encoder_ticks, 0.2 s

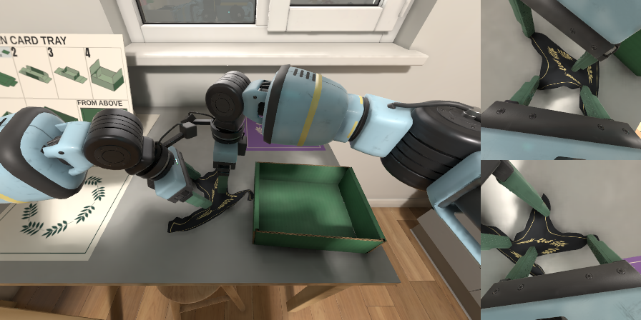R joints 127 7 -88 79 92 -85 -19, 548 43 794, 0 12 -99, 100 1 0, 98. L joints 119 46 -83 120 82 -66 9, 494 96 796, 19 -43 -88, -91 -41 0, 80. Torso joints 252. Base. Head 0 46. Camera 239 0 1154, 70 0 -72, 0 -100 0
3488,2130,1042,2943,3099,1082,1832,98,3398,2574,1106,3418,2984,1297,2148,80,252,0,0,2048,2047,2569

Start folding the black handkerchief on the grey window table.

3478,2129,1036,2935,3096,1087,1825,98,3391,2573,1102,3409,2986,1300,2140,77,252,0,0,2048,2047,2568
